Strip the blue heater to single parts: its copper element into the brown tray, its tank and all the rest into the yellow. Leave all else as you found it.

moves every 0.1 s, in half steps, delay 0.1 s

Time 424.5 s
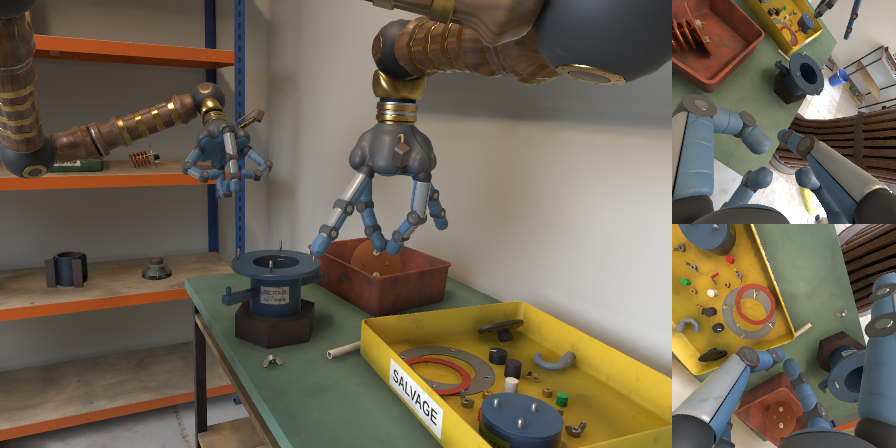C513 R524551447499600500430500572003t500489679i644500659m500511679r356500659e549480346 L448545534536565433530424443014t500500678i534500632m500466632r466500632e334532538

Rt500496503i498500501m500504503r502500502
Rt500471509i488500509m500526508r512500509
Rt500431508i477500515m500568508r525500516
R499500498t500417500i470500517m500583501r531500518
Rt500432493i475500513m500574493r525500513
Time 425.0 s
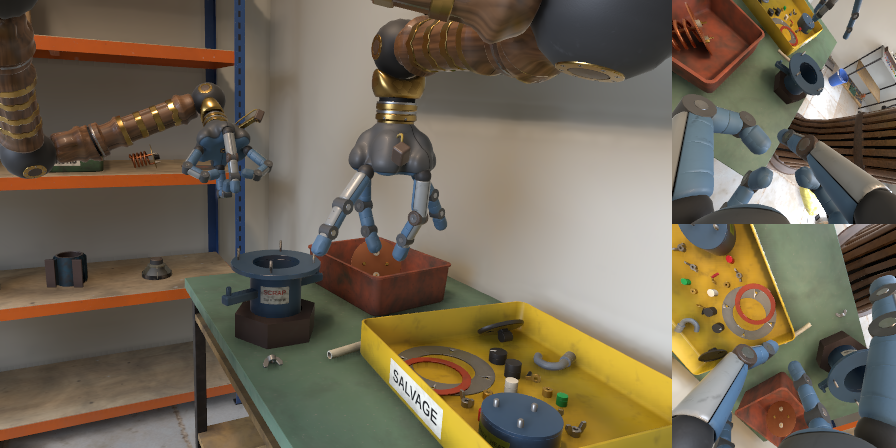C513 R524551447499600500430499572084t500445690i630500669m500548689r371500669e549480346 L448545534536565433530424443014t500500678i534500632m500466632r466500632e334532538

Rt500465492m500544490
Rt500482494m500522493
Rt500491496m500509496
hold
Rt500501499i498500500m500501499r502500500
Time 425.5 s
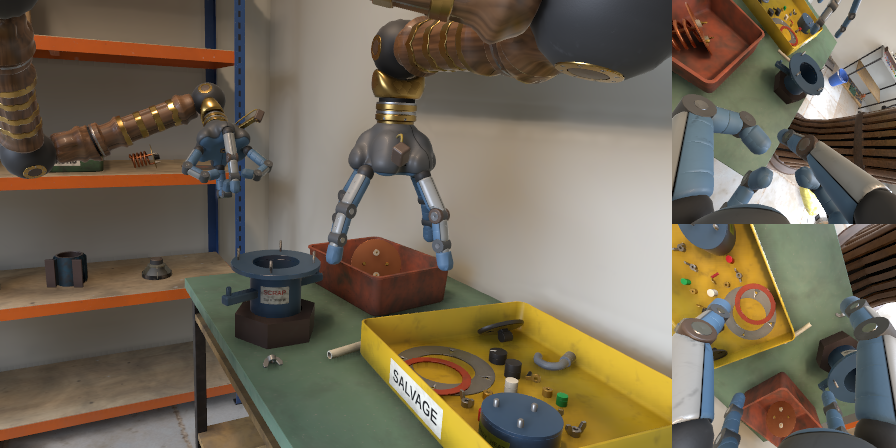C513 R524551447499600500430499572196t500390679i610500679m500608680r390500679e549480346 L448545534536565433530424443014t500500678i534500632m500466632r466500632e334532538

R484498506500504500500t500513500i493500500m500494500r507500500
R464498517500510500500t500513500i488500500m500488500r512500500
R449498527500520500500t500511500i489500500m500489500r512500500
R439498532500530500500t500499500i499500500m500501500r501500500
R434498533501534498500t500500501i496500501m500497501r505500501
